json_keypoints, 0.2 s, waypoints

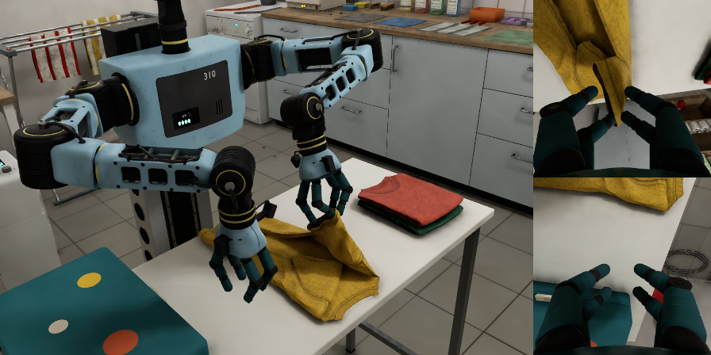R 524 -202 121, 0 0 -100, 98 18 0, 30, tips 19 -23 131, 19 23 131, -19 23 131, -19 -23 131. L 483 66 131, 36 1 -93, 14 99 6, 34, tips 19 11 131, 19 -39 131, -19 -9 129, -19 5 126. Base. Camera 1087 -589 688, -69 56 -47, 65 76 -6
{"right": {"points": [524.4, -201.6, 240.8, 499.1, -206.3, 120.9, 548.7, -197.4, 120.6], "thumb": [18.5, -23.3, 131.0], "index": [18.6, 23.3, 130.8], "middle": [-18.6, 23.2, 131.2], "ring": [-18.6, -23.1, 131.1]}, "left": {"points": [440.4, 65.6, 243.1, 486.9, 93.1, 132.6, 479.4, 39.9, 129.3], "thumb": [18.7, 10.7, 131.1], "index": [18.6, -39.4, 131.0], "middle": [-18.6, -8.5, 128.7], "ring": [-18.6, 5.4, 126.2]}, "base": [0.0, 0.0, 0.000]}

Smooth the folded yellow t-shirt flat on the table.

{"right": {"points": [524.4, -201.6, 240.8, 498.9, -206.2, 120.9, 548.8, -197.2, 120.7], "thumb": [18.5, -23.6, 130.9], "index": [18.6, 23.4, 130.7], "middle": [-18.6, 23.5, 131.0], "ring": [-18.6, -23.2, 131.1]}, "left": {"points": [445.1, 42.1, 240.7, 489.4, 71.0, 129.7, 478.9, 18.3, 124.9], "thumb": [18.1, 10.8, 131.8], "index": [18.6, -39.8, 131.1], "middle": [-18.6, 7.2, 120.3], "ring": [-18.6, -6.9, 118.9]}, "base": [-0.1, 0.1, 0.000]}
